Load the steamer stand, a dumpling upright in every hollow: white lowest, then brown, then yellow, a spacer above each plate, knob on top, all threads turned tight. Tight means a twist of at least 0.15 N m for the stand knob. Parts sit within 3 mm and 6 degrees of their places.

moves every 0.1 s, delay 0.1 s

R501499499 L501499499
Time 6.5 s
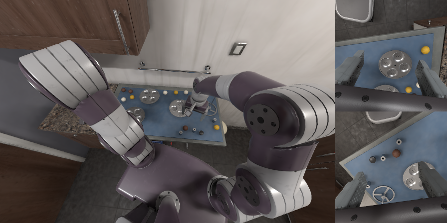C558 R533637331500600499409500542094e547541275 L419638325500600500409500542094e458534291 E524557

R507501495500501500500 L499503501500494500500
R515502488500502500500 L495508503501485501500
R525504480500504500500 L492512505502475501500
R534505474500507499500 L491514506502467502500
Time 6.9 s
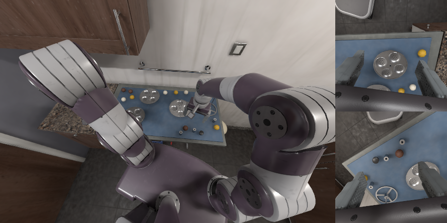C558 R539639326500600499411500545094e549539271 L417641327499600501402499520094e455535293 E524557

R541506470500509499500 L491515506503460502500
R545507467500511499500 L490516507504455501500
R547508465501513498500 L490516507504455501500
R548508464501514498500 L490515507504459501500
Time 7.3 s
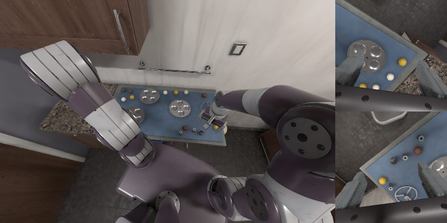C558 R557642312501600501419500559094e555536262 L412649330496600504410498457094e448538299 E524557

R548508464500514498500 L491513506504467501500
R548508464500515497500 L492512505503475500500
R548508464500516497500 L495508504502484500500
R548507465500516497500
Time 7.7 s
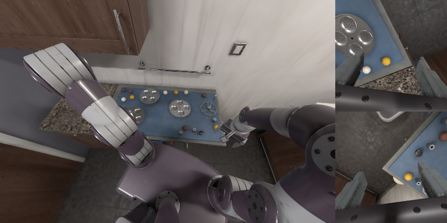C558 R578646297503600501434501576094e559536254 L408654333494600506434500425094e444541303 E524557

R549507465500516497500 L501500499
R548508464500516498500
R548508464500515498500
R549508464500515497500
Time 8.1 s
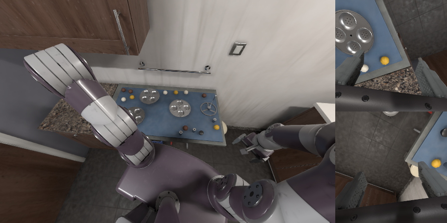C558 R598649282504600502454500589094e565536252 L408654333493600506434500425094e443541303 E524557

R548508464500514497500
R548508464500513497500
R546507466500511498500
R542506469500509498500
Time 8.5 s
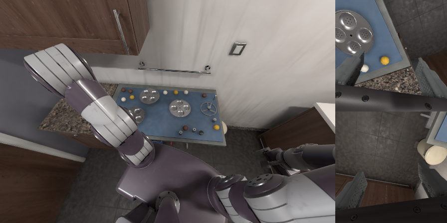C558 R619653267506600503472499596094e577539251 L408654333493600506434500425094e443541303 E524557

R535505474499507498500
R526504480499505499500
R516502487
R507500494
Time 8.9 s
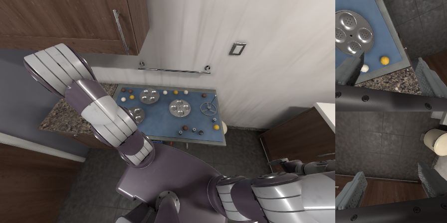C558 R630655258507600502479499598094e584542249 L408654333493600506434500425094e443541303 E524557

R502500499
hold
R500500500500500499500
B500501505
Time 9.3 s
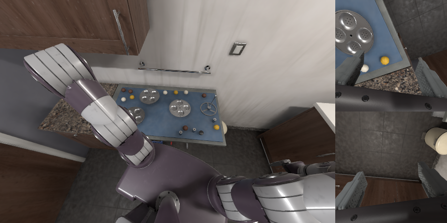C558 R630655258508600502479500598094e585542249 L408654333493600506434500425094e443541303 E524557

B502503519
B503505536
B504508550
B505509559
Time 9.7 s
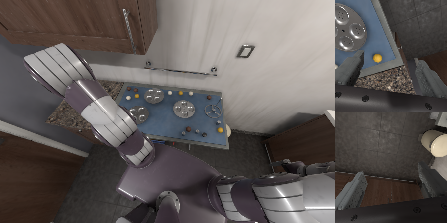C557 R630655258508600502479499598094e584542249 L408654333493600506434500425094e443541303 E524557

B505510562
R500499500 B505509559
B504508550
B503506537
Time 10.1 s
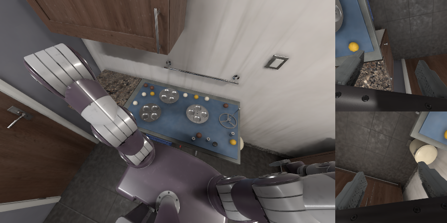C558 R631655258509600502479500598094e585542248 L408655333494600506434500425094e444541302 E524557

B501503520
hold
hold
hold
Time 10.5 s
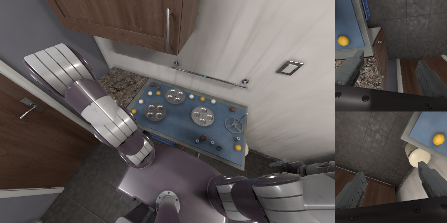C558 R630655258509600502479500598094e585542249 L408654333493600506434500425094e443541303 E524557

hold
hold
hold
hold
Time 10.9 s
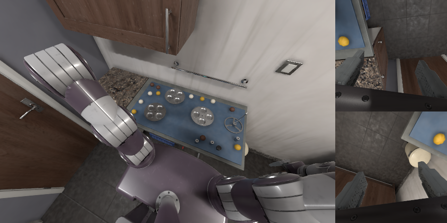C558 R630655258509600502479500598094e585542249 L408654333493600506434500425094e443541303 E524557

hold
E497500
E479500
E450500
E424501
